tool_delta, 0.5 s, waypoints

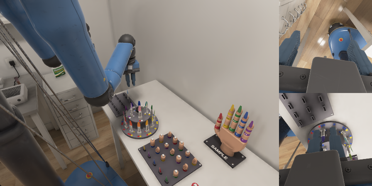R -71 463 745, 0 100 -1, 95 0 31, 18. L -370 461 1068, 0 100 0, 76 0 -65, 94. Base. Camera 634, -3 58 81, 100 5 0

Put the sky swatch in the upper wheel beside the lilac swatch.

R569488566500501478500 L500500500500500500501 B500500500
